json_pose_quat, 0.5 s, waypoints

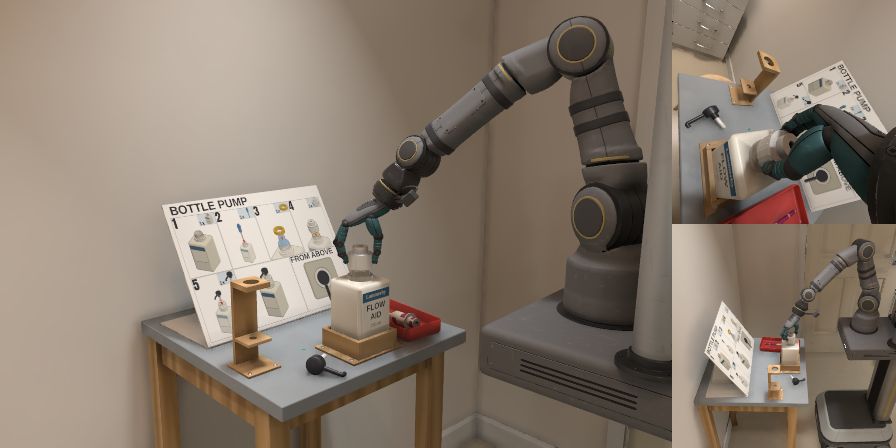R 460 149 981, 0 -1 -100, 82 58 -1, 39, tips 12 12 104, 18 64 105, 3 65 105. Base. Camera -284 938 1263, 70 -69 -20, -70 -71 0
{"arm": {"position": [0.460, 0.149, 0.981], "rotation": [0.001, -0.460, -0.888, 0.003], "gripper": 0.039, "thumb": [0.012, 0.012, 0.104], "index": [0.018, 0.064, 0.105], "middle": [0.003, 0.065, 0.105]}, "base": [0.000, 0.000, 0.000]}

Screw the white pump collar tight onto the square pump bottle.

{"arm": {"position": [0.461, 0.149, 0.980], "rotation": [0.002, -0.684, -0.730, 0.002], "gripper": 0.025, "thumb": [0.015, 0.038, 0.098], "index": [0.017, 0.047, 0.102], "middle": [0.004, 0.055, 0.103]}}
